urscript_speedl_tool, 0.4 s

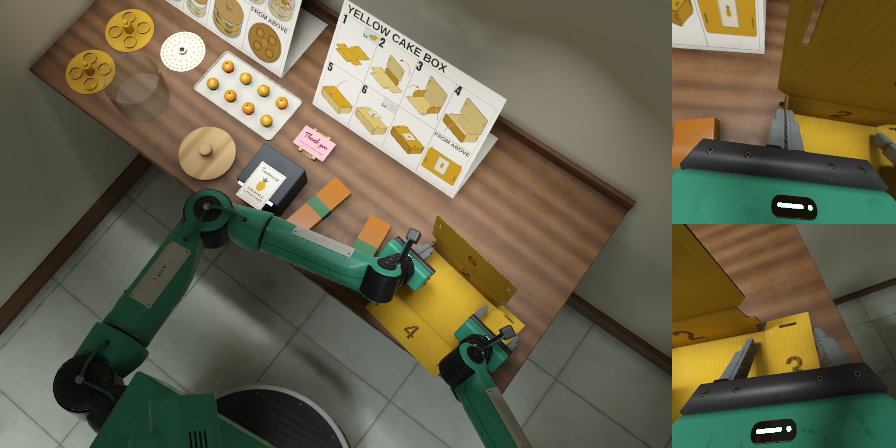R 275 1647 304, 48 71 51, 69 5 -72, 81. L 121 1605 465, 50 71 50, 70 1 -72, 1. Base. Camera 1670, -5 95 31, 100 5 0

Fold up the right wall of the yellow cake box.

speedl(in_tool([0.040, -0.024, -0.042, 0.00, 0.00, 0.00]), a=5) # right
rq_move(70) # right
speedl(in_tool([0.000, 0.000, -0.001, 0.00, 0.00, 0.00]), a=5) # left
rq_move(255) # left
set_base([0.000, 0.000, 0.000])
